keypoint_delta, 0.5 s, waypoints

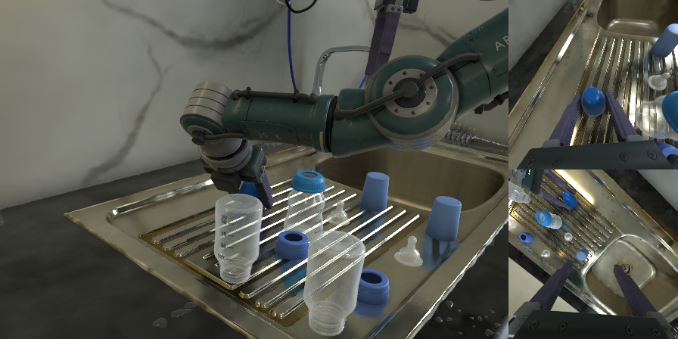R 211 71 755, -10 99 -8, 10 9 99, 80. L 14 277 651, 26 73 64, 93 0 -38, 47. Camera 297, 2 33 94, 100 -6 0

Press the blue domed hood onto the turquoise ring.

L503475498495501501504501498
